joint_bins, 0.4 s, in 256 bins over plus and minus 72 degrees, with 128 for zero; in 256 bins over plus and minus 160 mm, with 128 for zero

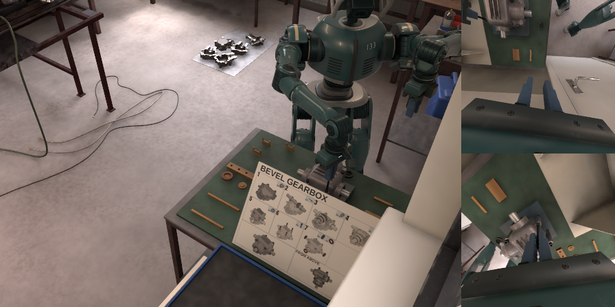R joints 102 12 -102 43 -75 93 -6, 620 -147 1073, -1 0 -100, 58 -82 0, 6. L joints 124 14 -99 56 -62 107 -91, 522 99 1258, 1 0 -100, -70 71 0, 22. Torso joints 426. Base. Camera 1645 -454 2157, -72 -1 -69, 0 100 -1

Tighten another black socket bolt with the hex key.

128 128 129 128 128 129 120 0 128 128 128 128 128 128 128 51 128 128 128 128
